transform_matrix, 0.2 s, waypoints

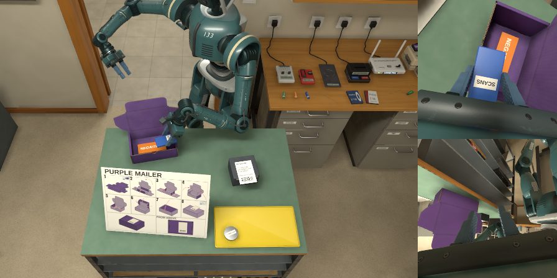R 421 -241 1030, -11 74 -66, -88 -38 -27, 40. L 493 205 998, 44 -18 -88, -37 -93 0, 51. Base. Camera 971 1010 2269, -40 -43 -81, -76 65 2
right matrix: 0.453 -0.884 -0.112 0.421 -0.553 -0.377 0.743 -0.241 -0.699 -0.275 -0.660 1.030; gripper: 0.040
left matrix: 0.818 -0.369 0.442 0.493 -0.324 -0.930 -0.176 0.205 0.476 0.000 -0.880 0.998; gripper: 0.051
base: 0.000 0.000 0.000

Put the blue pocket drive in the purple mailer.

right matrix: 0.453 -0.884 -0.112 0.421 -0.552 -0.377 0.744 -0.241 -0.700 -0.275 -0.659 1.030
left matrix: 0.760 -0.497 0.419 0.531 -0.436 -0.868 -0.239 0.149 0.482 -0.001 -0.876 0.989; gripper: 0.038
